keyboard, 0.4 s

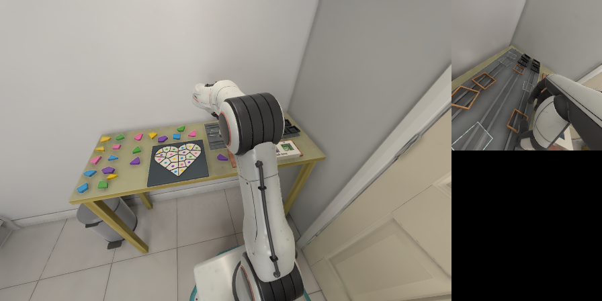R 43 561 690, 0 100 8, 99 -2 17, 28, tips 23 32 155, 23 101 157, 9 62 105, -14 57 94, -30 55 84. Base. Camera 602, 0 69 72, 100 0 0

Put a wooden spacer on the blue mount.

> a18 f12 w4 e1
